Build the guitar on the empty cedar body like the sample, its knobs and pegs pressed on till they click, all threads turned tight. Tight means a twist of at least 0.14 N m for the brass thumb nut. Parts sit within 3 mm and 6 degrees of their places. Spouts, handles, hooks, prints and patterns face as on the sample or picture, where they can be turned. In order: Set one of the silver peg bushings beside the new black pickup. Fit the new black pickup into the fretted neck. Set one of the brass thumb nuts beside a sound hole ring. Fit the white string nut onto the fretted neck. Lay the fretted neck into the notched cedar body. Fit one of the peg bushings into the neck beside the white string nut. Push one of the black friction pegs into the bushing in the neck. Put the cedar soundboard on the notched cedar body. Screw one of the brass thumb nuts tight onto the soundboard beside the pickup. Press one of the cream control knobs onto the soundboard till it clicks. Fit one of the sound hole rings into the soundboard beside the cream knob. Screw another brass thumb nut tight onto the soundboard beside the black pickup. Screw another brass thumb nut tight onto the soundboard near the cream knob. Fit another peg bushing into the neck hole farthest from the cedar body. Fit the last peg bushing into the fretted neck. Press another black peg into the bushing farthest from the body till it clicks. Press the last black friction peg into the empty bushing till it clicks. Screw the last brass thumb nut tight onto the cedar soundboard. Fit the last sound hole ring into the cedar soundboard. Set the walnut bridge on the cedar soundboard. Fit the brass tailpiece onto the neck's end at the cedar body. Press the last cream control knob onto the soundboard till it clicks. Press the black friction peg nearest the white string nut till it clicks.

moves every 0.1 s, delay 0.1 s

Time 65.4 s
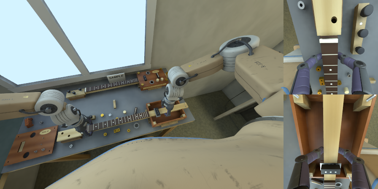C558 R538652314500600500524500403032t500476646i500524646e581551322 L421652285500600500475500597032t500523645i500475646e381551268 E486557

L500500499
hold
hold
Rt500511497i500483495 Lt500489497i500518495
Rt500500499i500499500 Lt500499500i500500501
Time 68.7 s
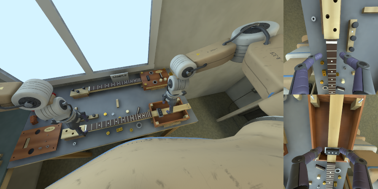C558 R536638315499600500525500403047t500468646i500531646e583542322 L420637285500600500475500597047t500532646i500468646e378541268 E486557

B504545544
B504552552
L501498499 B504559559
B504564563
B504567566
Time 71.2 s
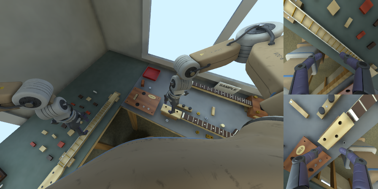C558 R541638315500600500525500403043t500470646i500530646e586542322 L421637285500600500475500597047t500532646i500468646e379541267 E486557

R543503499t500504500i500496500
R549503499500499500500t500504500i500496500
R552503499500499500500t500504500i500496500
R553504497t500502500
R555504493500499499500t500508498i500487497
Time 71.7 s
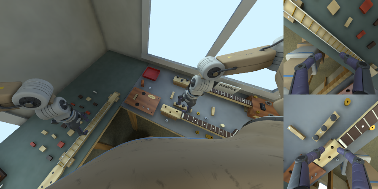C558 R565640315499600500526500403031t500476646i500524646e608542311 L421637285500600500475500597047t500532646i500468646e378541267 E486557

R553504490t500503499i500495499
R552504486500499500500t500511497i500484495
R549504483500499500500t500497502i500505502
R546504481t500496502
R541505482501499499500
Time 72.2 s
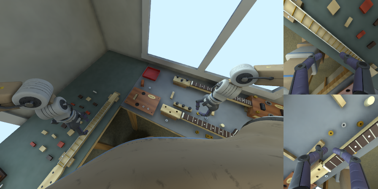C558 R593643309499600500528500404016t500482645i500515645e629542288 L421637286500600500475500597047t500532646i500468646e378541268 E486557

R534506484
R527507487500499499500t500499500
R519508490
R512509494
R505507497
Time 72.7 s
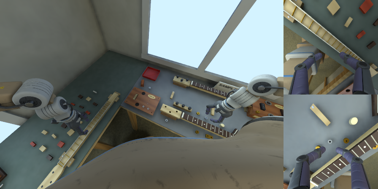C558 R608647302500600500529500404027t500478646i500522647e636541273 L421637286500600500475500597047t500532646i500468646e378542268 E486557

R501504498
hold
hold
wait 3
R498498499
hold
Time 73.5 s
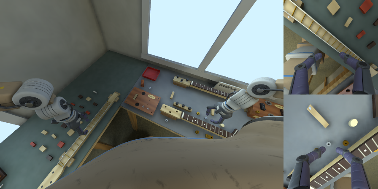C558 R609649302500600500529500404027t500478646i500522647e636541273 L421637286500600500475500597047t500532646i500468646e378541268 E486557

hold
hold
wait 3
R499504502
R500509505
R500512504
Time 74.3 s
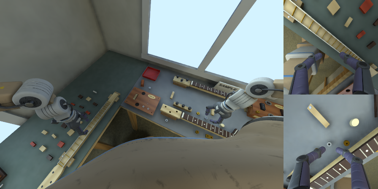C558 R609651303500600500529500404027t500478646i500522647e636542274 L421637286500600500475500597047t500532646i500468646e378541268 E486557

R499513501
R499512499
R499509499t500505500i500495500
R500505499
R500503499t500505500i500495500
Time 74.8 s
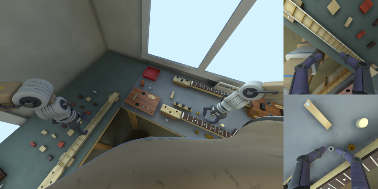C558 R609658304500600500529500404023t500480646i500520647e633544280 L421637286500600500475500597047t500532646i500468646e378541268 E486557

R499501499t500505500i500495500
Rt500505500i500495500
Rt500505500i500495500
Rt500501499i500498499
Rt500504498i500492497
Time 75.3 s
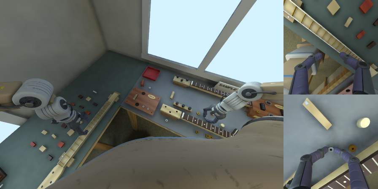C558 R609658304500600500529500404012t500486647i500515647e633544280 L421637286500600500475500597047t500532646i500468646e378541268 E486557

Rt500508496i500486494
Rt500511496i500484493
hold
R500497498t500511496
R499491498
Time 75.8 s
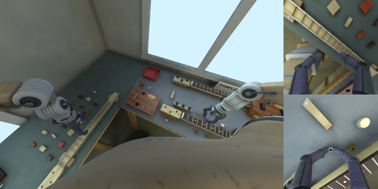C558 R609658304500600500529500404010t500487646i500513646e633544280 L421637286500600500475500597047t500532646i500468646e378541268 E486557

R499484499
R497475500500504501500
R492467502500510501500
R481463505500515500500
R469464510500518499500
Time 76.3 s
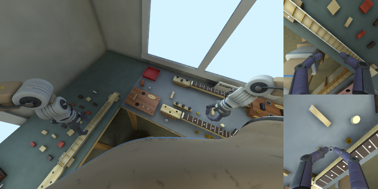C558 R605645305499600500516501401010t500487646i500513646e635541275 L421637286500600500475500597047t500532646i500468646e378541268 E486557

R459475514500519499500
R451487517499519500500
R446495516499520500500
R445498512500520500500
R448498506500519500500
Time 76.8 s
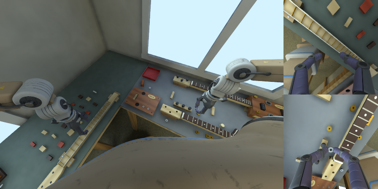C558 R583638312500600500485500401010t500487646i500513646e627542292 L421637286500600500475500597047t500532646i500468646e378541268 E486557

R452498501500517501500
R460500497500514501500
R466502494500512500500e470504525
R477505494500510500500
R486507496500507501500
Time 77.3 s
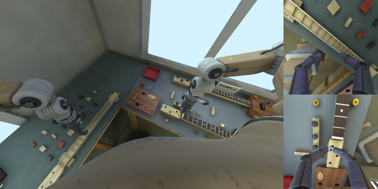C558 R561639313500600500459500409010t500487646i500513646e610545310 L421638285500600500475500597047t500532646i500468646e378542268 E486557

R493507497500504501500
R497504498
R500502499
hold
hold
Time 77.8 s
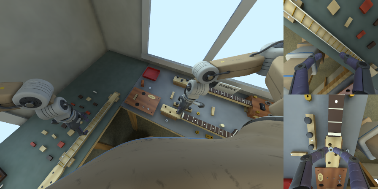C558 R559643312500600500455500411010t500487646i500513646e606548312 L421638285500600500475500597047t500532646i500468646e378542267 E486557

hold
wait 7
R500502500
R500506500
R500508500
R500507500
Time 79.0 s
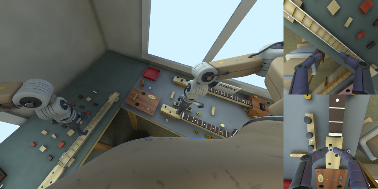C558 R559645312500600500455500411010t500487646i500513646e606549312 L421638286500600500475500597047t500532646i500468646e378542268 E486557

R500505499
R500504499
R500503499
R500502499
hold
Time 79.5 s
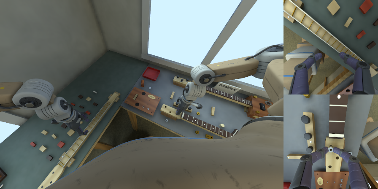C558 R559648313499600500455500411010t500487646i500513646e605551312 L421638285500600500475500597047t500532646i500468646e378542267 E486557

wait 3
R500499499
hold
R500500498
hold
R500501499
hold
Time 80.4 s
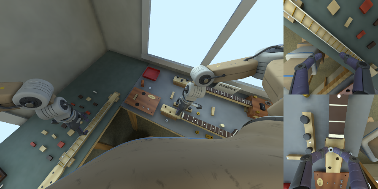C558 R559649312499600500455500411010t500487646i500513646e605551312 L421638285500600500475500597047t500532646i500468646e378542268 E486557

hold
hold
R499500499
R500501499
hold
R500500498t500508497i500489496
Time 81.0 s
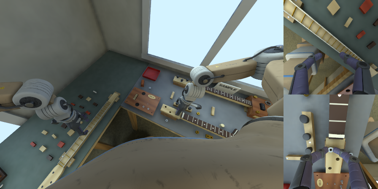C558 R559649313499600500455500411010t500487646i500513646e605552312 L421638286500600500475500597047t500532646i500468646e378542268 E486557

Rt500503499i500496499
Rt500499500i500501500
R500499499t500497499i500504500
Rt500496499i500506500
hold
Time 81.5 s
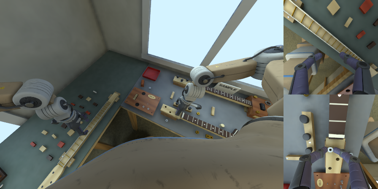C558 R559649313499600500455500411014t500484646i500514646e605552312 L421638286500600500475500597047t500532646i500468646e378542268 E486557

R500499498
Ri500503501
Ri500503501
hold
R500498499
Ri500503501
hold
Rt500499500i500499500
Ri500499500
R500498499
R501492499
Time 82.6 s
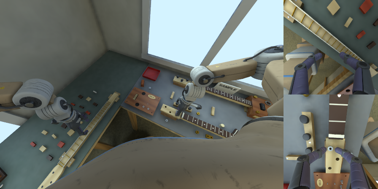C558 R559649312499600500455500411022t500480645i500519646e605552312 L421638285500600500475500597047t500532646i500468646e378542268 E486557

R504485500t500495500i500504500
R513482503501499500500i500505500
R522482505500498500500
R533487508500497499500
R538493509500497499500
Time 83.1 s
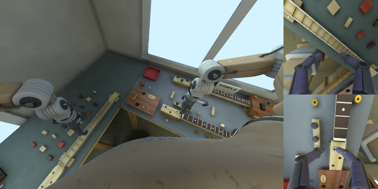C558 R566642314499600500456500410031t500476646i500523646e611547309 L421638285500600500475500597047t500532646i500468646e378542267 E486557

R536497509500497500500
R530500508500497500500
R523502506
R516502504500499499500
R510502501
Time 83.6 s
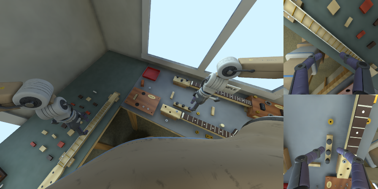C558 R582642319500600500460500408032t500475645i500524646e622544298 L421638286500600500475500597047t500532646i500468646e378542268 E486557

R504502500
R501501499
hold
hold
hold
hold
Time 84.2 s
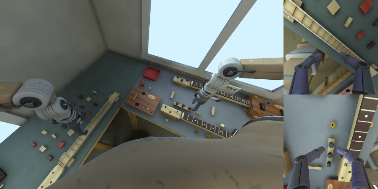C558 R584643320500600500461500408032t500475645i500524646e623545297 L421638286500600500475500597047t500532646i500468646e378542268 E486557

hold
R499498499
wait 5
R498505499
R497511498
R497515498e494505507
R499514498e495503506
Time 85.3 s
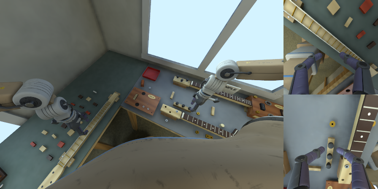C558 R583646320500600500461500408032t500475645i500524646e622546298 L421638286500600500475500597047t500532646i500468646e378542268 E486557

R499512499
R500510498t500504500i500495500
R500507498
R500504499
Rt500504500i500495500
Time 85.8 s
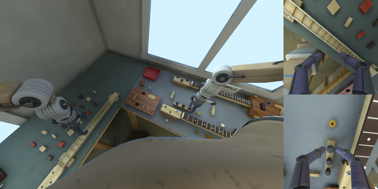C558 R583652319500600500461500408025t500479645i500520646e620548300 L421637286500600500475500597047t500532646i500468646e378541268 E486557

R499499499i500496500
Rt500504500i500496500
Rt500504500i500495500
Rt500499500i500499499
Rt500504499i500492497
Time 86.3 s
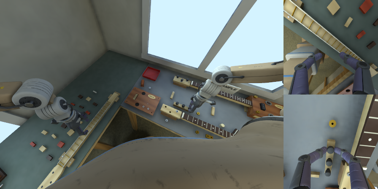C558 R583653319500600500461500408017t500483646i500516647e620548300 L421637286500600500475500597047t500532646i500468646e378541268 E486557

Rt500509496i500485493
Rt500513495i500482492
R499498499i500483493
R499492499i500483493
R499484499
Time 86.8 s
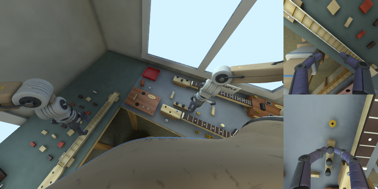C558 R583653319500600500461500408014t500483645i500514646e620548300 L421637286500600500475500597047t500532646i500468646e378541268 E486557

R500475499
R498468498t500512495
R487467494500499500500
R475470492
R465480489
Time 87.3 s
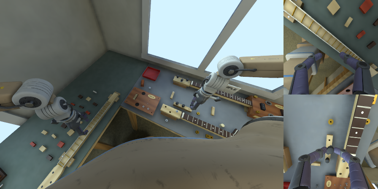C558 R579639318500600501461501408014t500483645i500514646e622543298 L421637286500600500475500597047t500532646i500468646e378541268 E486557

R461492488
R464498489
R469500490
R477501492e479503516
R484502494e485502511
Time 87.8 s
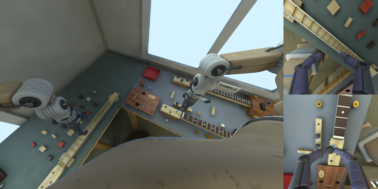C558 R562636313500600500462501408014t500483645i500514646e611544310 L421637285500600500475500597047t500532646i500468646e378541267 E486557

R490503496e490502507
R495503497e495501504
hold
hold
hold
hold
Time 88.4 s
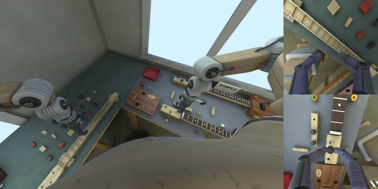C558 R558637312500600500462500408014t500483645i500514646e606544313 L421637285500600500475500597047t500532646i500468646e378541268 E486557

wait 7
R501505499
R502510499
R502512499
R500511499501500500500
R499509499
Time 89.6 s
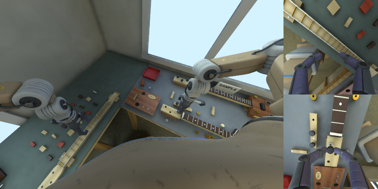C558 R559641312500600500462500408014t500483645i500514646e606547313 L421637285500600500475500597047t500532646i500468646e378541267 E486557

R500507499
R500505499
R500504498
hold
hold
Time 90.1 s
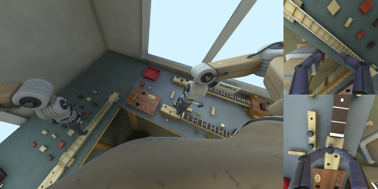C558 R559645313500600501462501408014t500484645i500514646e605549313 L421637286500600500475500597047t500532646i500468646e378542268 E486557

R501500499
hold
Rt500509497i500487496
R500499499t500503499i500496499
R500498499t500499500i500501500
